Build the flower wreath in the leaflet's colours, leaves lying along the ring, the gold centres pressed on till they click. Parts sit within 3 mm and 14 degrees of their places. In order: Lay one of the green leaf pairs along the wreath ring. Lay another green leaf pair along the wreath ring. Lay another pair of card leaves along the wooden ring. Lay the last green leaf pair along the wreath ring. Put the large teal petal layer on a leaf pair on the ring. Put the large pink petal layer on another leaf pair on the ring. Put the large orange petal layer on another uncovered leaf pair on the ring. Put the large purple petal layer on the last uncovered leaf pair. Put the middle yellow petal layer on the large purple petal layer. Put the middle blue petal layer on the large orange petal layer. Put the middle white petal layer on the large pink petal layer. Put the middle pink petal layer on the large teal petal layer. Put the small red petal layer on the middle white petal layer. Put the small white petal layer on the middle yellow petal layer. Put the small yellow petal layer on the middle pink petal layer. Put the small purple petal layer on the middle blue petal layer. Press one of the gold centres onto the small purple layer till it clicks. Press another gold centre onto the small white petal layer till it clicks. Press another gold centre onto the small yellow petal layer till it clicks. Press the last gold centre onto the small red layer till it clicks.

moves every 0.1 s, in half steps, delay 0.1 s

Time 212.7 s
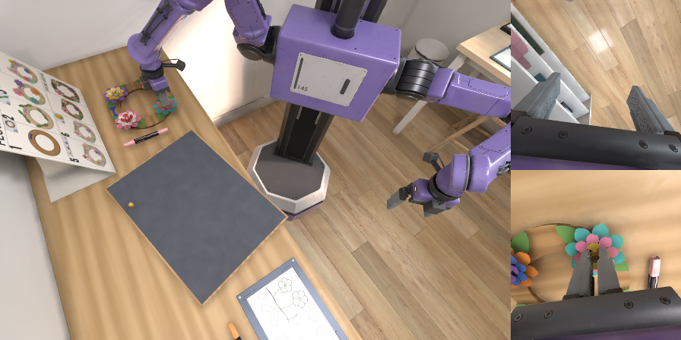C562 R430676410499600500553500415012e489563398 L620666309500600500598500480094e688614357

R500512500
R500504500
R500496500
R500492500
R500490500
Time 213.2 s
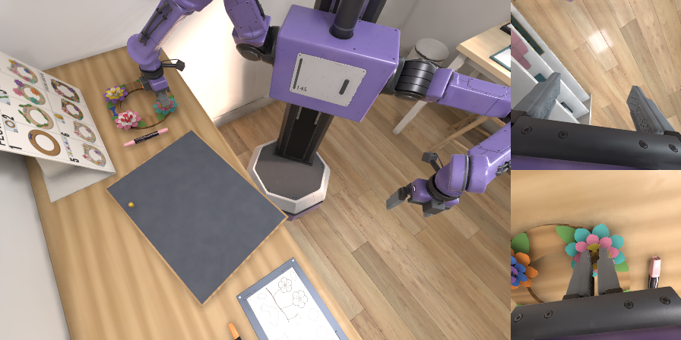C562 R430676410500600500553500415012e489563398 L620666309501600500598499480094e688614357

hold
hold
hold
hold
R500504500
R500508500
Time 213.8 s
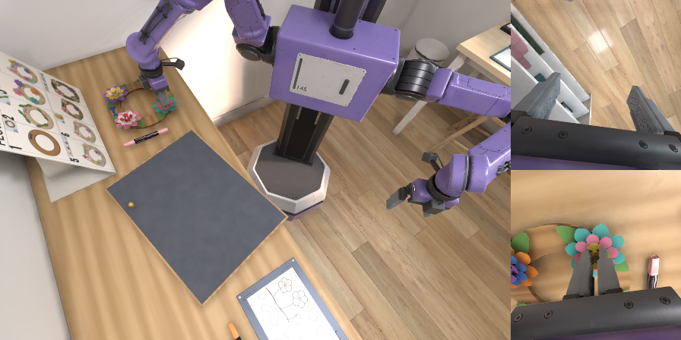C562 R430675410500600500553500415012e490563399 L620665309501600500598499480094e688614357

hold
R500504500500498500510
R500502500500498500506
hold
hold
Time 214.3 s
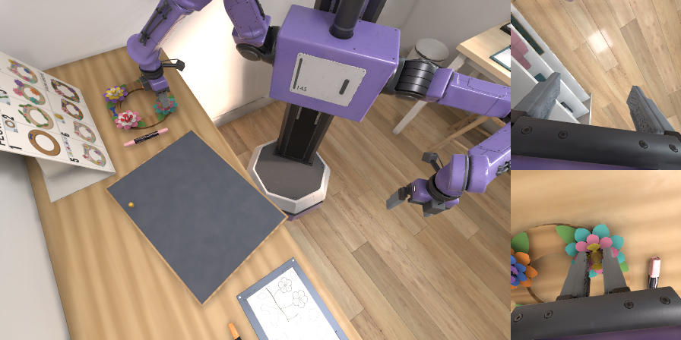C562 R430677410500600500553500415018e489563399 L620666309501600500598499480094e688614357

R500496500
R500480489
R500464469e535498484
R499464434e540504472
R497476398500500500510e535514462
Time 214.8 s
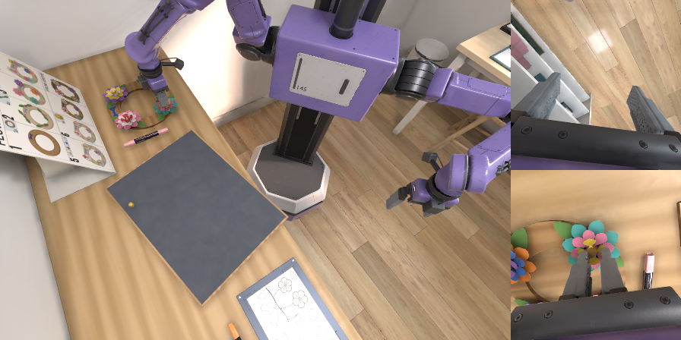C562 R430673407500600500553500415018e491563398 L620665309501600500598499480094e688614357

R496490374e524522456
R495498364e517526455
R490502363e509530455
R489502361e501532456
R489502361e496536456
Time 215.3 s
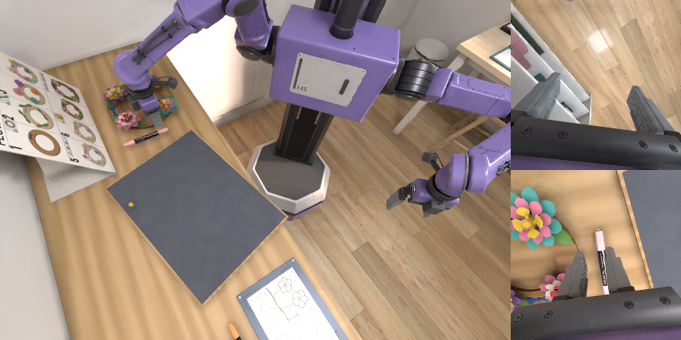C562 R429671381500600500553500415028e497567389 L620666309501600500598499480094e688614357

R486502361e492538458
R486502361
R483502361
R482502363
R479502363
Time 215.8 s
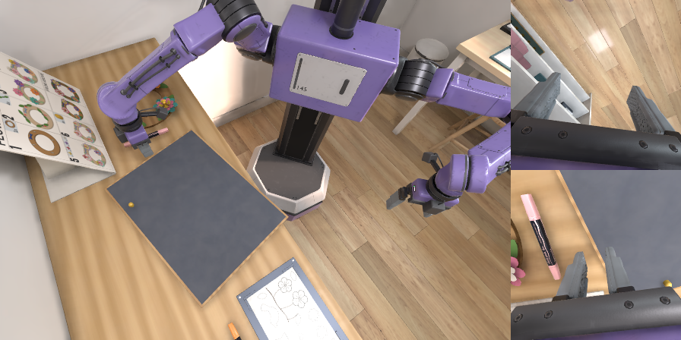C562 R426671352500600501553500415028e495576380 L620666309501600500598499480094e688614357

R479502363e465564462
R478504364
R479512368
R480520378
R483530407
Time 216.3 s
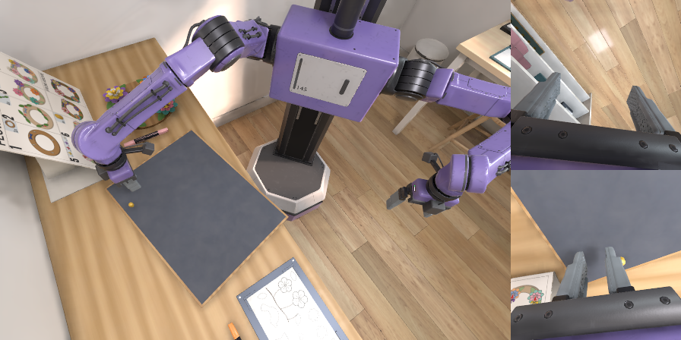C562 R422672324501600501553500415028e487589372 L620666309501600500598500480094e688614357

R486536438
R490528467
hold
hold
R500500500
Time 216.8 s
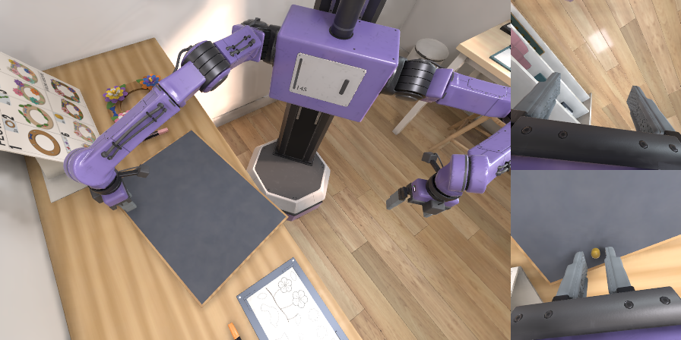C562 R420678314500600500553500415028e479602369 L620666309501600500598499480094e688614357

hold
hold
R499514501
R499526501
R499528501
hold
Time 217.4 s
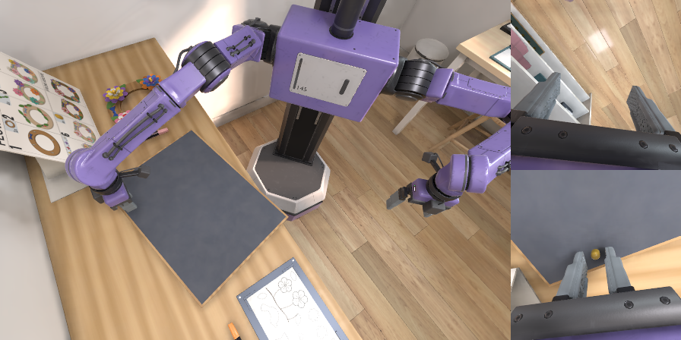C562 R420679314500600500553500415028e479602369 L620666309501600500598499480094e688614357

hold
hold
R501498501500500500472
hold
R500500500
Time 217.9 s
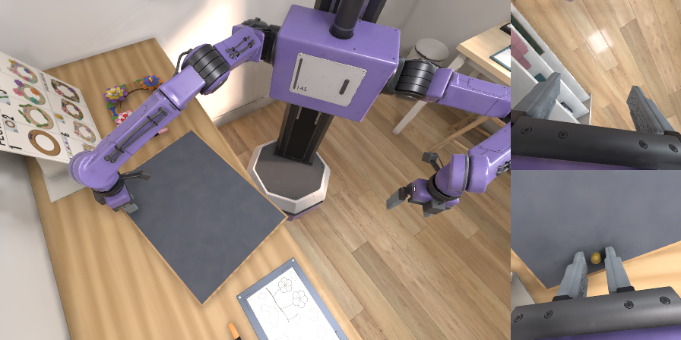C562 R420682314500600500553500415023e479603369 L620666309501600500598499480094e688614357

hold
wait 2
R501472504
R506446514
R516432544e541428513
R527440581e561410518
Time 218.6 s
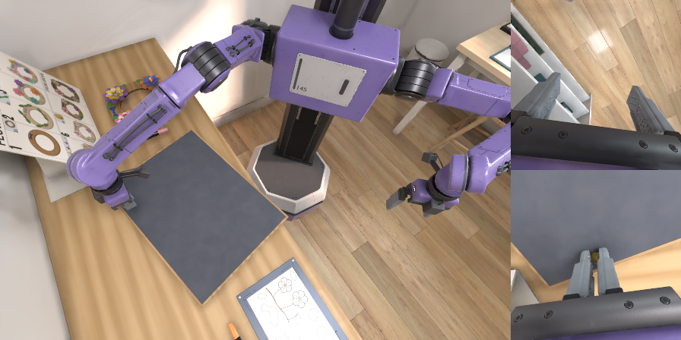C562 R420678314500600500553500415012e480601370 L620666309501600500598499480094e688614357

R525460613
R518478632
R505492639
R491500641e520446537
R477502639e504458535
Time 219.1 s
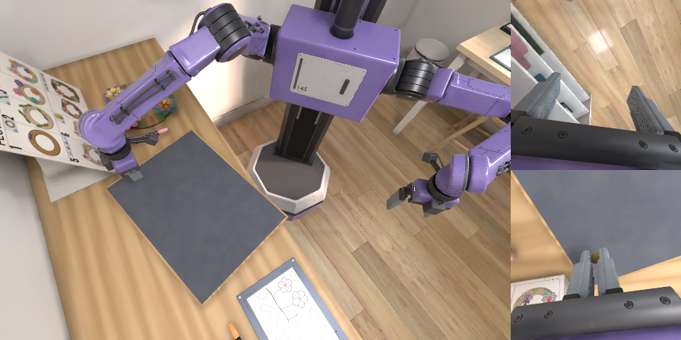C562 R424670336500600499553499415012e491583375 L620666309501600500598499480094e688614357

R467502637e489466534
R457500633
R450500631
R440502627
R436502623
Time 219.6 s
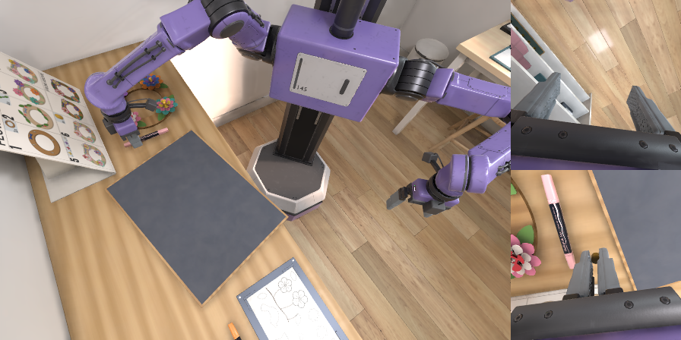C562 R417670364500600499553499415012e488575383 L620666309501600500598500480094e688614357

R433506617501502501500e442500535
R433508609e442506532
R443514588e448512527
R456518564e458512520
R476516535
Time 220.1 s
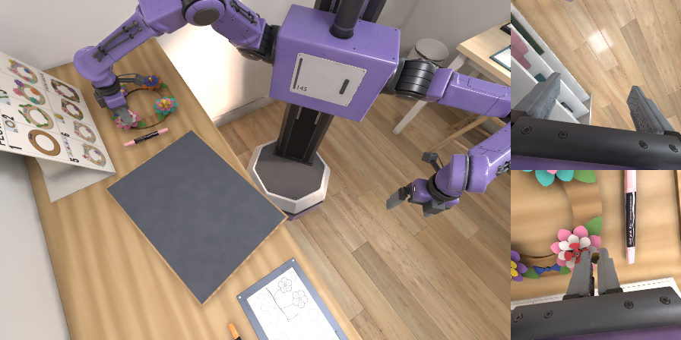C562 R404671387500600500553499415012e476574391 L620666309501600500598500480094e688614357

hold
hold
hold
R500500500
hold
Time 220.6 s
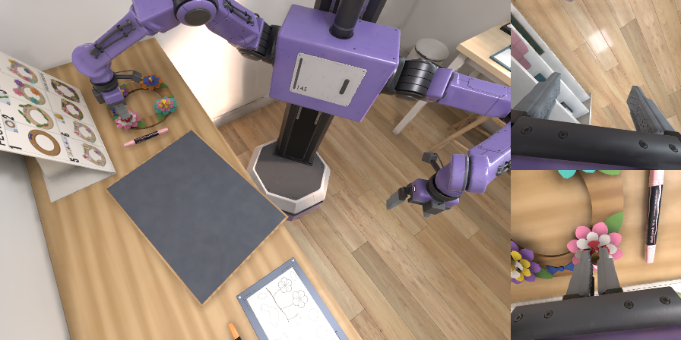C562 R400673392500600500553500415012e473576392 L620666309501600500598499480094e688614357

R499502501
R500508500
R500514500
R500516500
R500514500
hold
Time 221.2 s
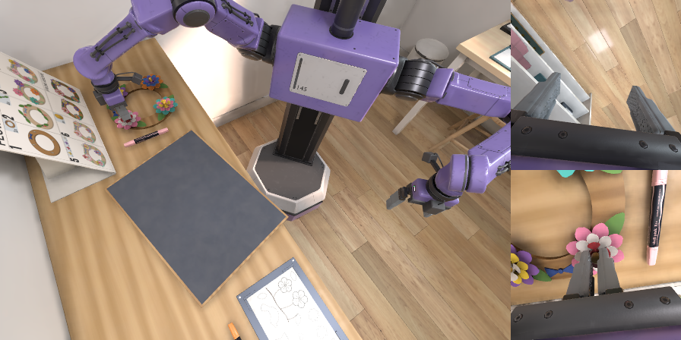C562 R400675392500600500553500415012e472576392 L620666309501600500598499480094e688614357

R500504500
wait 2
R500506500
R500514500
R500520500
R500524500
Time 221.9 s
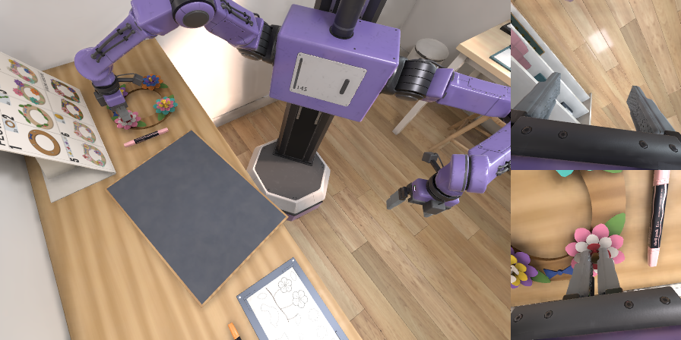C562 R400676392500600500553500415012e471577392 L620666309501600500598500480094e688614357

hold
hold
R499512501
R499504501
R499496501
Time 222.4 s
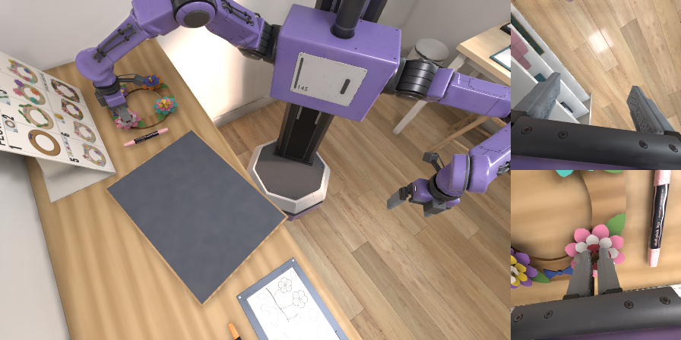C562 R400677392499600500553500415012e471577392 L620666309500600500598500480094e688614357

R499492501
hold
hold
R501494499
hold
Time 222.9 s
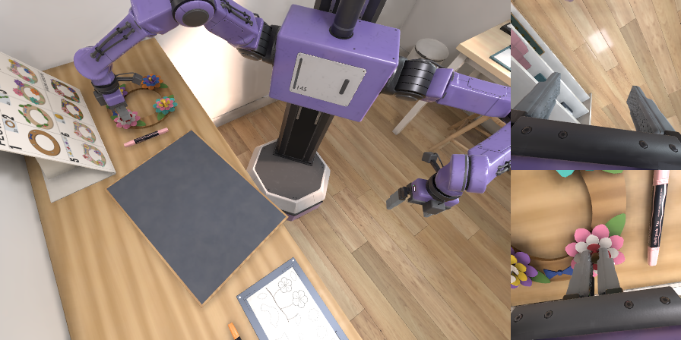C562 R400676392500600500552500415012e472576392 L620665309501600500598499480094e688614357

R500498500
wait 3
R501498501
hold
hold
R501504501
R501508501
hold
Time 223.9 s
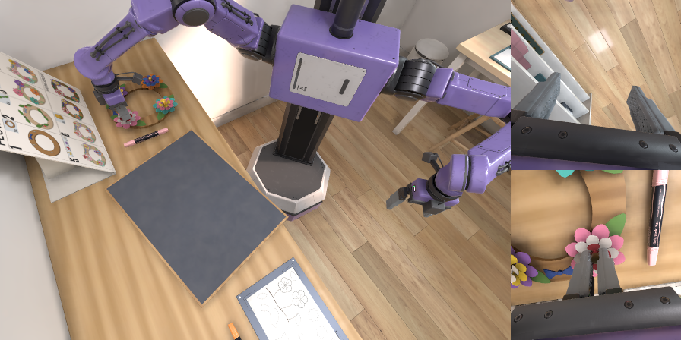C562 R400676392500600500553500415012e472576393 L620666309501600500598499480094e688614357

R500504500500500500510
R500502500500500500506
R500496500
R504480501
R510458504e524482501
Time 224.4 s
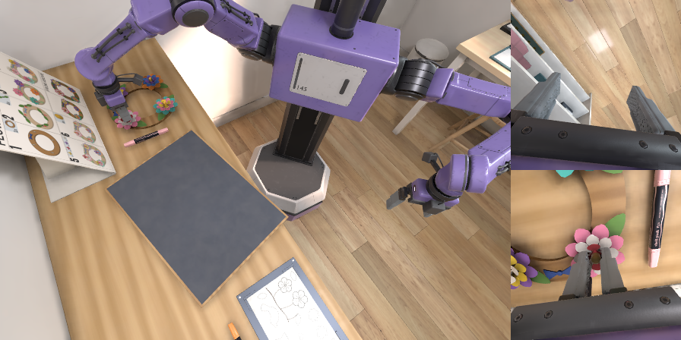C562 R400676392500600500552500415018e471576392 L620666309501600500598499480094e688614357

R528434511
R548418517500500500540
R565412523500500500540
R572412527500500500540
R574418528500500500536
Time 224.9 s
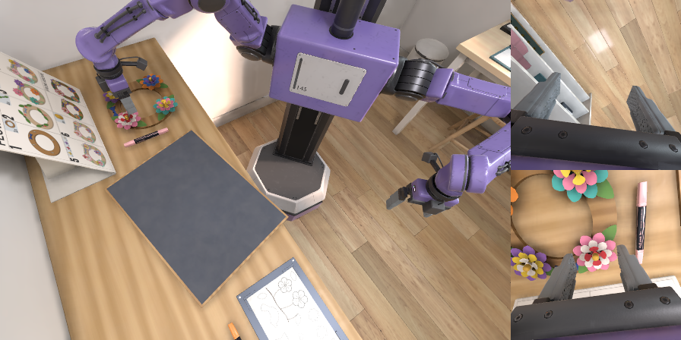C562 R408662395499600500553500415073e481569394 L620666309501600500598499480094e688614357

R569424527e585464520
R558438521500500497500e571474514
R544452516
R527472510
hold
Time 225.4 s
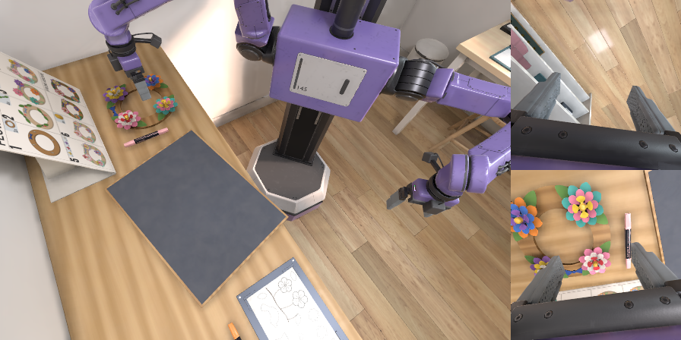C562 R421648399500600499553500415094e498561399 L620666309501600500598499480094e688614357

hold
hold
hold
hold
hold
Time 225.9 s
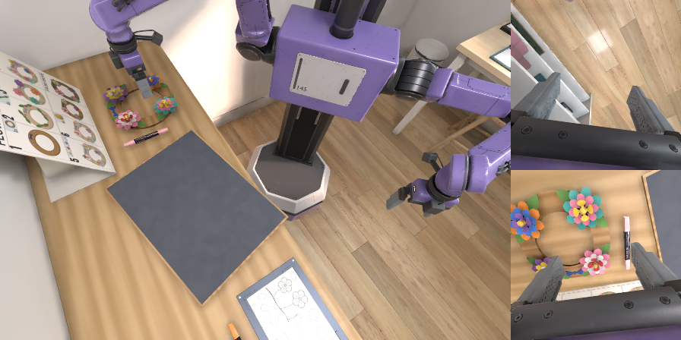C562 R422647400500600500553499415094e499561399 L620666309501600500598499480094e688614357

hold
hold
hold
hold
hold
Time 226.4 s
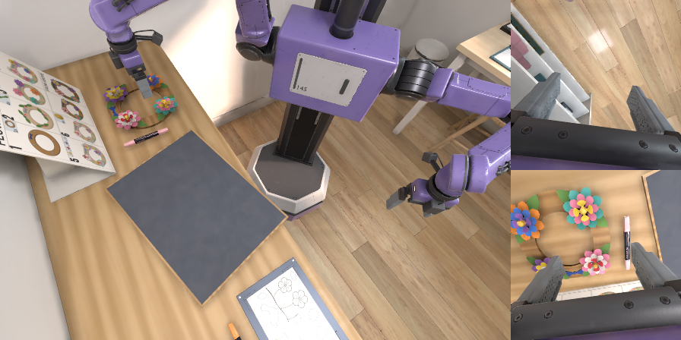C562 R422647400500600500553499415094e499561399 L620666309501600500598499480094e688614357

done
